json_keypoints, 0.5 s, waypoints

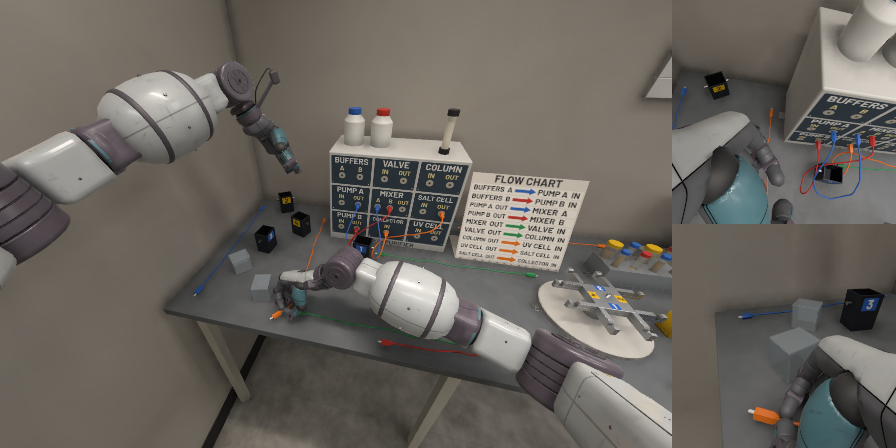R 667 116 798, -28 39 -88, 79 61 1, 0, tips 26 42 132, 28 63 135, 9 54 91. L 866 55 1137, -50 -53 -69, -82 2 58, 7, tips 24 -39 133, 26 -78 135, 9 -54 93. Base. Camera 221 -6 1413, 82 -6 -58, -7 -100 0
{"right": {"points": [701.5, 69.3, 902.9, 659.4, 110.1, 797.7, 675.3, 122.2, 798.0], "thumb": [26.4, 42.3, 132.1], "index": [28.0, 63.5, 135.1], "middle": [8.7, 54.4, 90.9]}, "left": {"points": [925.6, 118.9, 1219.5, 855.1, 55.4, 1144.7, 877.2, 55.0, 1129.1], "thumb": [23.8, -38.7, 133.4], "index": [26.2, -77.9, 135.1], "middle": [8.8, -54.5, 92.5]}, "base": [0.0, 0.0, 0.000]}

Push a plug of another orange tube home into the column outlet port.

{"right": {"points": [702.1, 70.4, 935.0, 660.0, 111.2, 829.8, 675.9, 123.4, 830.0], "thumb": [24.8, 51.6, 129.5], "index": [29.0, 56.3, 131.0], "middle": [8.8, 54.5, 86.4]}, "left": {"points": [927.0, 119.3, 1218.4, 856.4, 55.8, 1143.8, 878.5, 55.3, 1128.2], "thumb": [23.8, -38.8, 133.4], "index": [26.3, -77.9, 135.0], "middle": [8.8, -53.9, 91.9]}, "base": [0.2, 0.0, 0.000]}
